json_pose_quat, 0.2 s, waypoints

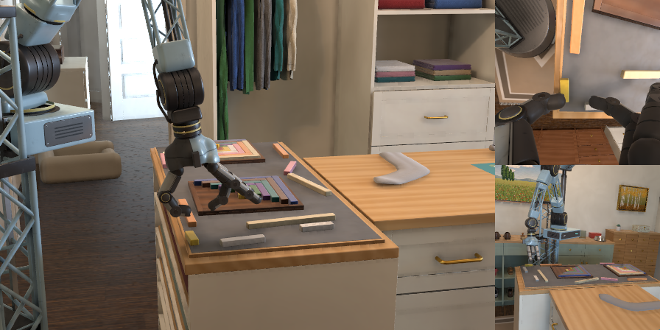R 163 -478 73, 12 -7 -99, 81 -57 14, 38, tips 0 -32 158, 30 124 158, 0 29 160, -30 124 158. Base. Camera -917 -1480 575, 75 60 -26, 63 -78 0
{"arm": {"position": [0.163, -0.478, 0.073], "rotation": [0.058, 0.885, 0.461, 0.035], "gripper": 0.038, "thumb": [0.000, -0.032, 0.158], "index": [0.030, 0.124, 0.158], "middle": [0.000, 0.029, 0.160], "ring": [-0.030, 0.124, 0.158]}, "base": [0.000, 0.000, 0.000]}

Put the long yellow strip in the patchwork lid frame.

{"arm": {"position": [0.127, -0.491, 0.073], "rotation": [0.057, 0.884, 0.463, 0.032], "index": [0.030, 0.126, 0.157], "ring": [-0.030, 0.125, 0.157]}}
